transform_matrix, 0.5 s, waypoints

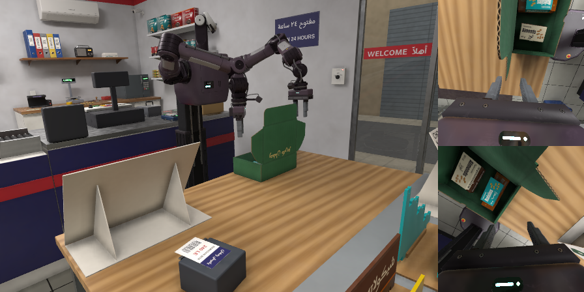R 484 -143 219, 3 0 -100, 65 -76 2, 70. L 572 188 264, 5 0 -100, -100 -1 -5, 40. Base. Camera 1383 -1033 493, -74 62 -25, 65 76 -5
right matrix: 0.762 0.647 0.027 0.484 0.647 -0.762 0.001 -0.143 0.021 0.017 -1.000 0.219; gripper: 0.070
left matrix: 0.007 -0.999 0.051 0.572 -1.000 -0.007 0.005 0.188 -0.004 -0.051 -0.999 0.264; gripper: 0.040
base: 0.000 0.000 0.000

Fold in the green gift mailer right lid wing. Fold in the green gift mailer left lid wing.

right matrix: 0.087 0.995 0.045 0.560 0.996 -0.087 0.003 -0.169 0.007 0.045 -0.999 0.263; gripper: 0.040
left matrix: 0.008 -0.999 0.051 0.571 -1.000 -0.007 0.005 0.189 -0.004 -0.051 -0.999 0.264
